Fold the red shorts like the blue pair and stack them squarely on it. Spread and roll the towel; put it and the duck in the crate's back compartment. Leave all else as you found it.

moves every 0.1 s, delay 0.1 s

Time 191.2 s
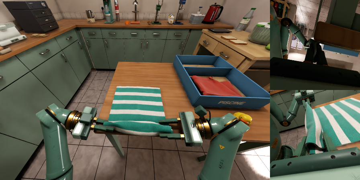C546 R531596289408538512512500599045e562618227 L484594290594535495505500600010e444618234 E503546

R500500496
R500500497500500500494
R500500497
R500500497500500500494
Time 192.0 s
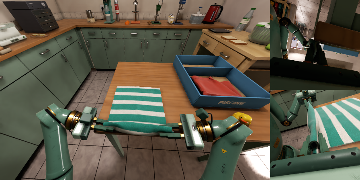C546 R531596286408538512513500599021e562618225 L484594290594535495505500600010e444618234 E503546

R500500499500500500493
hold
R500500499500500500493
hold
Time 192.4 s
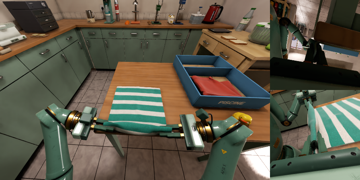C546 R531596286408537512513500599011e562618225 L484594290594535495505500600010e444618234 E503546

R500499499
R500499499500500500494
R500499499500500500494
R500499499500500500495
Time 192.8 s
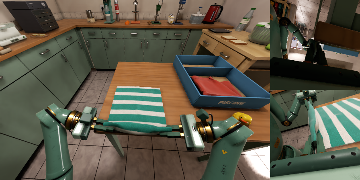C546 R531596286408537512513500599010e562618225 L484594290594535495505500600010e444618234 E503546

R500499499500500500495
R500500499500500500495
hold
hold
R501494501497501502500 L500494500497498499500
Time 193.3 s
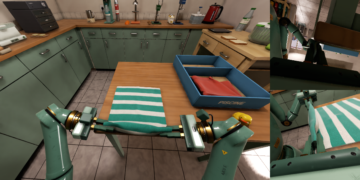C546 R531596286408537512513500599010e562618224 L484594290594535495505500600010e444618234 E503546

R501488501495502504500 L500489501494497498500
R501486501494503505500 L500486502493497497500
R500486501494503505500e499499505 L499486502493498496500
R500487502494503506500e499499506 L499487502493497496500
